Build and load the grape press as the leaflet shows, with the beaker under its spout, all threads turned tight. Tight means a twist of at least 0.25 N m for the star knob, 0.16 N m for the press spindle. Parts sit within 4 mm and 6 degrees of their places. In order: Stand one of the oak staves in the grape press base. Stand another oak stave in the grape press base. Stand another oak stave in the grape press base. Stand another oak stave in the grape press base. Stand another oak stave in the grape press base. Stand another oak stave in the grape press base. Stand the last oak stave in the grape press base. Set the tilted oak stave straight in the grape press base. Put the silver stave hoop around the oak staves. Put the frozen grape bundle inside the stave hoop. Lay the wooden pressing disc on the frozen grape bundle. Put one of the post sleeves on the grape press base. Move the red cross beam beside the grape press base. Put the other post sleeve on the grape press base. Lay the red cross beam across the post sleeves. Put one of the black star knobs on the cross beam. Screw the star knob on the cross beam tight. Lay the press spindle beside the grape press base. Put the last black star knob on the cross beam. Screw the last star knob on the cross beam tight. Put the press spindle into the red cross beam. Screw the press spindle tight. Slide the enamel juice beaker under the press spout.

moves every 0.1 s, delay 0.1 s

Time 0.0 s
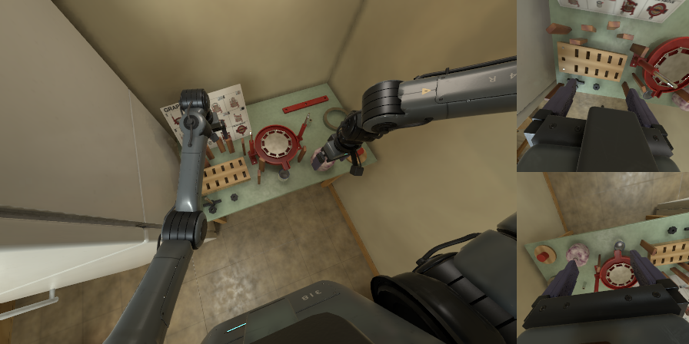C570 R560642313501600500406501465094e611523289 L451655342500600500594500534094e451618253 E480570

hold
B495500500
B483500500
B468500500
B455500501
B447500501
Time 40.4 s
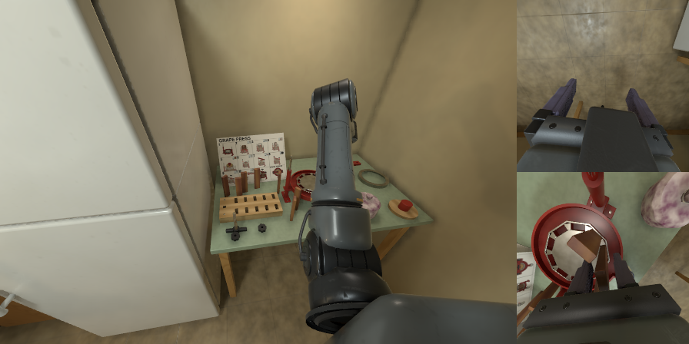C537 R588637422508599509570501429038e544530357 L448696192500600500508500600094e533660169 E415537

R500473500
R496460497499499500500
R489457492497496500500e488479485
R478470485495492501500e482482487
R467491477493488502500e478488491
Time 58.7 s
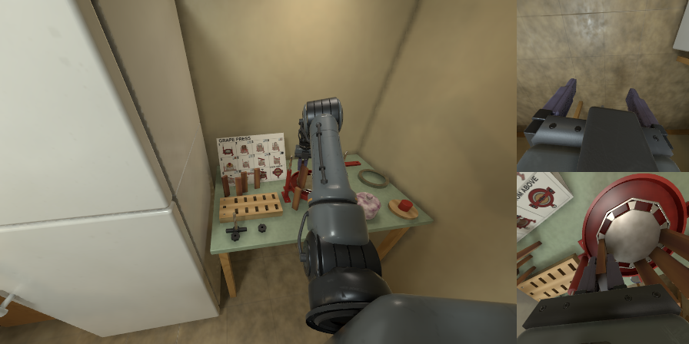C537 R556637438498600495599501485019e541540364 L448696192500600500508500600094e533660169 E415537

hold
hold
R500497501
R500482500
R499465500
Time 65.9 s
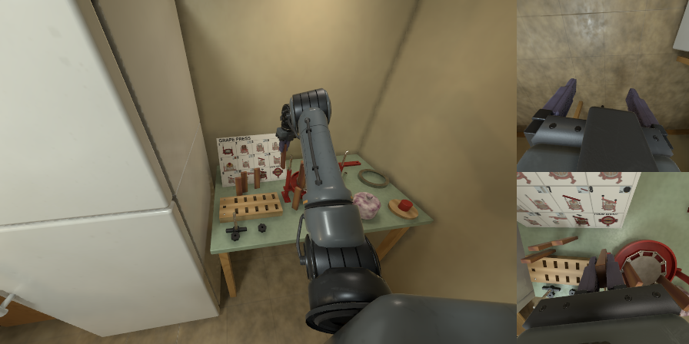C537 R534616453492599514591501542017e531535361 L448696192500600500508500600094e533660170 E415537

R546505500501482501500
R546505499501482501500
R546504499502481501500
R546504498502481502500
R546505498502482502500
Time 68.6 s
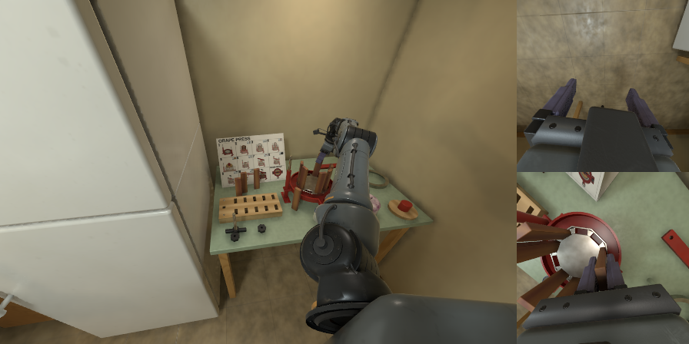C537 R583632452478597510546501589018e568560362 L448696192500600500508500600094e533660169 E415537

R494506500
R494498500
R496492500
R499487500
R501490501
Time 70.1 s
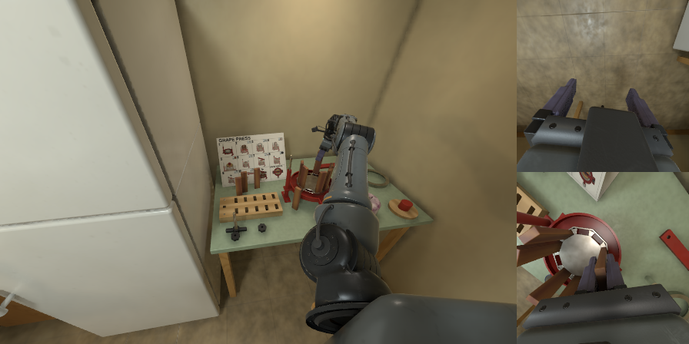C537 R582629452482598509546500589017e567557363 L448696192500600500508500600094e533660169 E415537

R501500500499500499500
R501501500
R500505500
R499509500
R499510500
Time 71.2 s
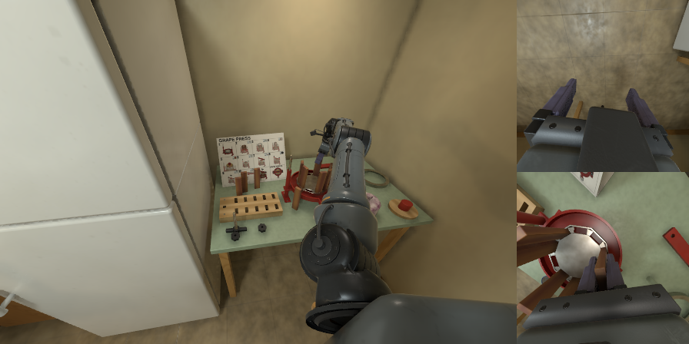C537 R582634452483598508546501589017e566560364 L448696192500600500508500600094e533660169 E415537

R500507501
R500508501
R500506500
R500504500
hold
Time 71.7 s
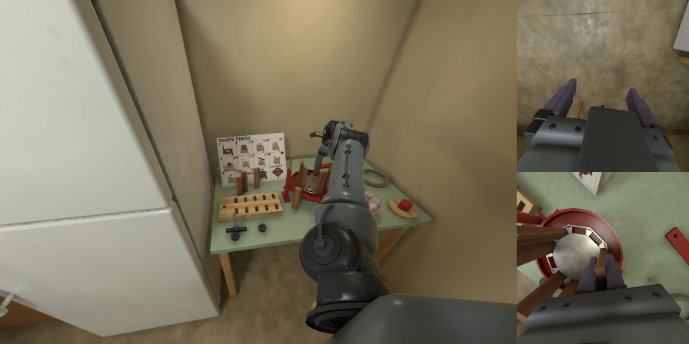C537 R582637452483598508546501589017e566562364 L448696192500600500508500600094e533660170 E415537

hold
hold
R500501500500500500521
hold
hold
hold
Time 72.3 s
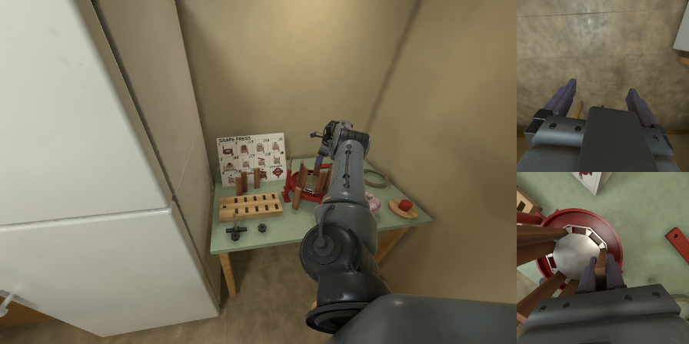C537 R582637452483598508546501589021e566562364 L448696192500600500508500600094e533660169 E415537

hold
hold
R500490500e498489499
R500471500e498479496
R495457500501499499500e496474496
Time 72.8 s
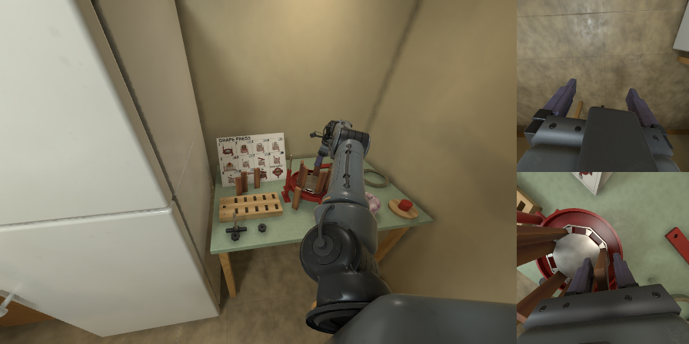C537 R582636452483598508546501589038e566560364 L448696192500600500508500600094e533660170 E415537

R486454500501497498500e491469495
R473467498500493497500
R457488498500489495500
R448504498500488494500
R447510498500487494500
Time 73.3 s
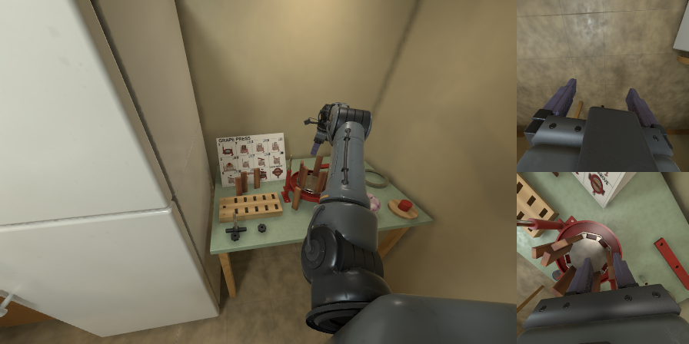C537 R570618452488599508536497593038e558544362 L448696192500600500508500600094e533660169 E415537

R448512498500487495500
R448512498500487495500
R448511498500487494500
R448512498500487494500
R448513498499487495500
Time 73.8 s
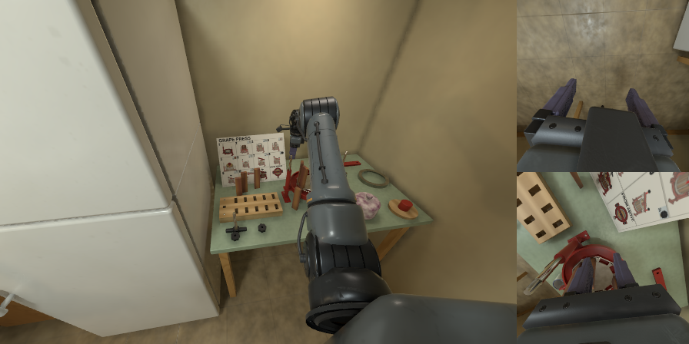C537 R538625451499600506509494599038e532540364 L448696192500600500508500600094e533660169 E415537

R448512498499487495500
R448511498499487494500
R448511499499487494500
R450512499498487495500
R455514499498488496500
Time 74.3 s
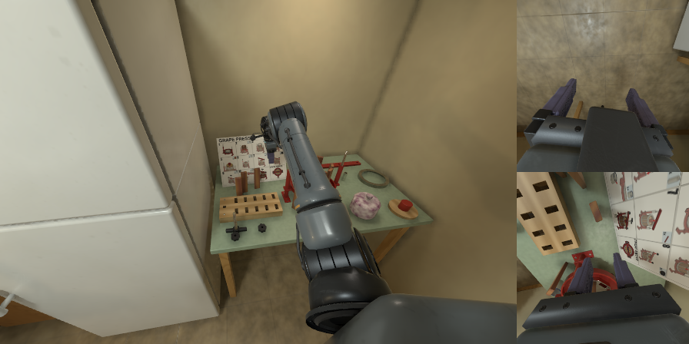C537 R510631450508600505484497599038e513547364 L448696192500600500508500600094e533660169 E415537

R467517499499492497500
R483519500500496498500
R494515500
hold
hold
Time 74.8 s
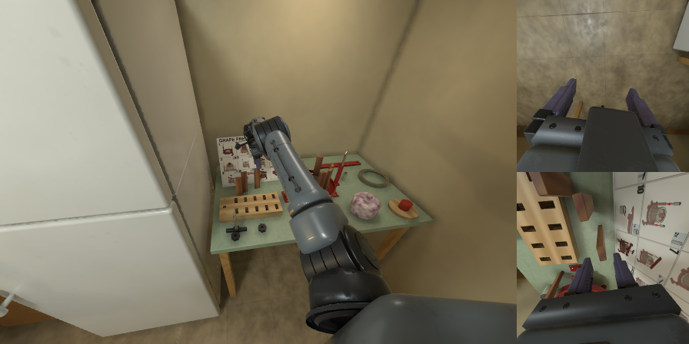C537 R497640449513599504473499596038e508554365 L448696192500600500508500600094e533660169 E415537

hold
hold
R500500500
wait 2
R500512500499501500500
R499525499499502500500
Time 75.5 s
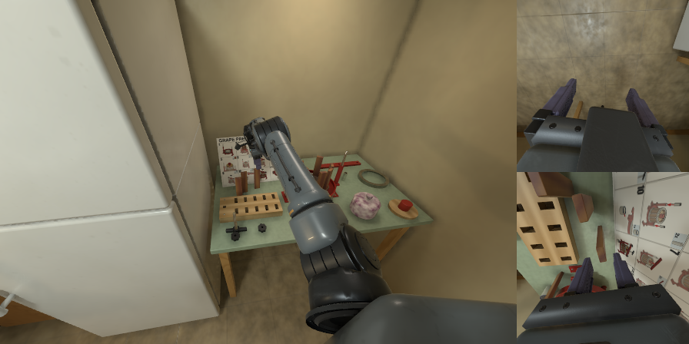C537 R497640449512599504474499596038e508554365 L448696192500600500508500600094e533660169 E415537

R500530498499503500500
R499527499
R500521500500502501500
R499514500
R500507500
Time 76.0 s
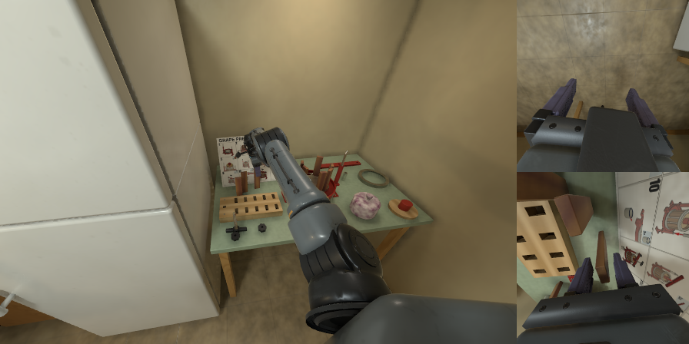C537 R497653449512599502478501597038e509564367 L448696192500600500508500600094e533660169 E415537

hold
hold
R500500500500500500462
hold
hold
hold
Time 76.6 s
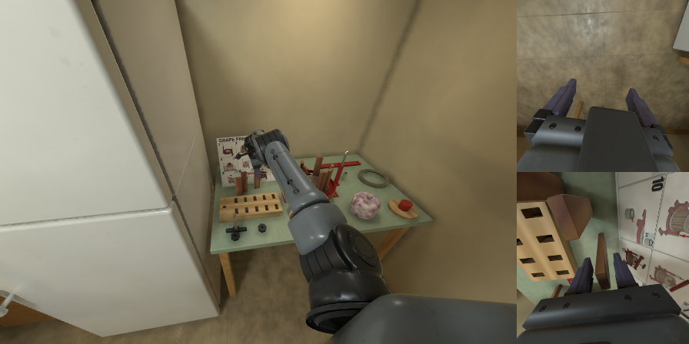C537 R497655449512599502478501598031e509565367 L448696192500600500508500600094e533660169 E415537

hold
hold
R500497500
R500480500
R502462501
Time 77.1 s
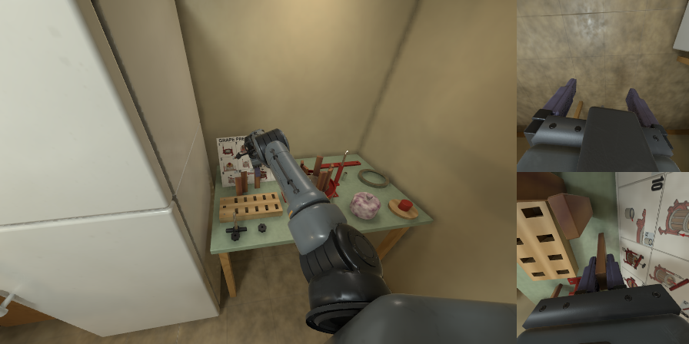C537 R497654449512599502478501598017e509564367 L448696192500600500508500600094e533660170 E415537

R511453502
R524455502500501499500
R538465501
R547477502499501500500
R552486503499502500500
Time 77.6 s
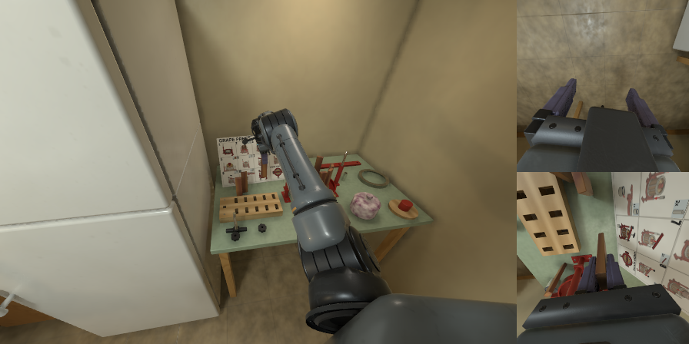C537 R510632450512599503479500598017e513549365 L448696192500600500508500600094e533660169 E415537

R555491503
R555493503500502499500
R554493503
R555493503500501500500
R555493503500501500500
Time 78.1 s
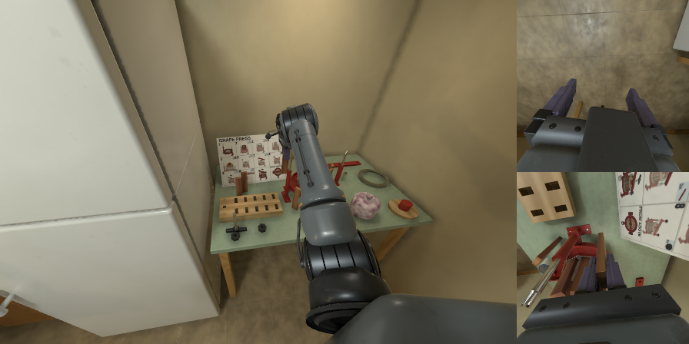C537 R539627451512599502482501598017e527545366 L448696192500600500508500600094e533660170 E415537

R555493503500502500500
R553493503
R550496503500501499500
R543499503500501499500
R525507501
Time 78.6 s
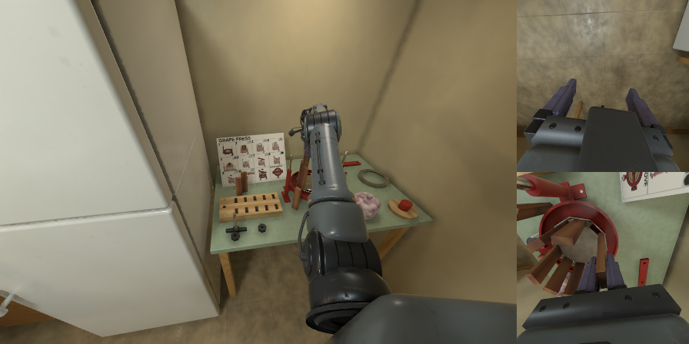C537 R568624453512599501484501599017e544549367 L448696192500600500508500600094e533660170 E415537

R508513500
R500510500
hold
hold
hold
